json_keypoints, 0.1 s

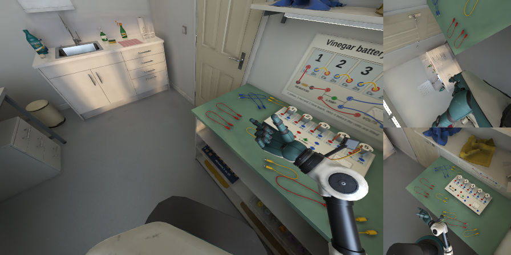R 415 -84 1211, 27 82 51, 59 28 -76, 72, tips 15 -12 123, 15 106 124, 6 43 74, -10 40 66, -21 39 60. Base. Head 20 48. Camera 70 23 1500, 62 23 -75, 35 -94 -1
{"arm": {"points": [382.0, -182.6, 1150.4, 388.0, -97.0, 1246.0, 441.6, -71.7, 1176.1], "thumb": [15.1, -12.3, 123.0], "index": [15.4, 105.5, 123.8], "middle": [6.0, 43.3, 74.2], "ring": [-9.8, 40.0, 66.1], "little": [-21.5, 39.2, 59.7]}, "base": [0.0, 0.0, 0.000], "head": [0.355, 0.837]}

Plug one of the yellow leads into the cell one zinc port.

{"arm": {"points": [363.2, -184.1, 1149.0, 400.7, -138.8, 1263.2, 435.3, -88.3, 1195.1], "thumb": [14.9, -12.0, 123.1], "index": [15.5, 105.6, 124.1], "middle": [5.9, 43.1, 74.9], "ring": [-9.8, 40.2, 66.0], "little": [-21.3, 39.2, 59.7]}, "base": [0.0, 0.1, 0.000]}
